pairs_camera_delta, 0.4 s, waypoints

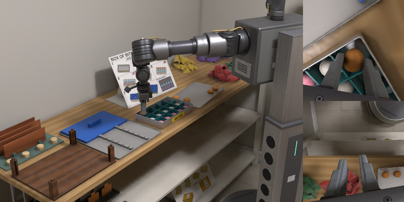R 683 -349 2441, 0 91 41, -42 37 -83, 20. L -42 52 2197, 0 91 41, -13 -40 91, 32. Camera 991, -1 -91 -41

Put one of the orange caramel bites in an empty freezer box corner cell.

R: position x=+0 y=+0 z=+0 | L: position x=+0 y=+9 z=+4 rotation rx=+0.1 ry=+0.0 rz=+0.0 grip=-1
